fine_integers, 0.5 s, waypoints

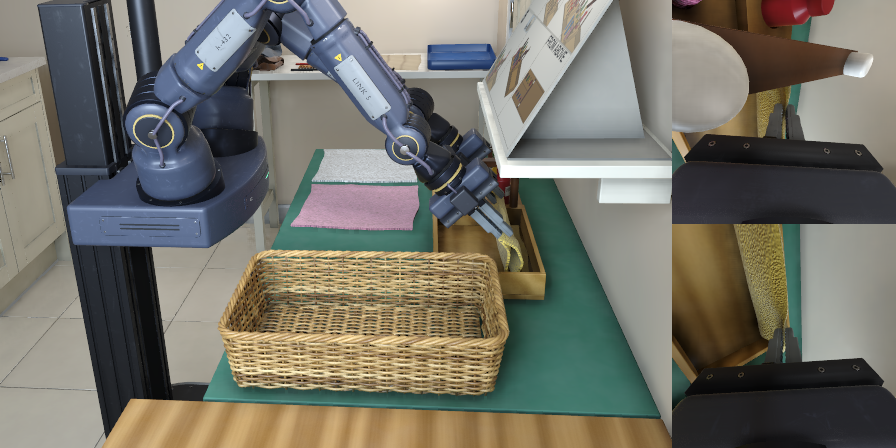R 646 -255 103, 70 1 -71, 71 1 70, 4. L 645 -73 101, 70 1 -72, 72 0 70, 5. Base. Camera 535 -1430 611, -13 91 -39, 99 13 -4
64617,-25473,10347,17594,17761,7267,394,64523,-7338,10132,17666,17783,7208,546,0,0,0

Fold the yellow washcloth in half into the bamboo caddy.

61310,-25554,7106,18135,18311,6614,65,61157,-7438,6911,18147,18293,6513,714,-3,5,4
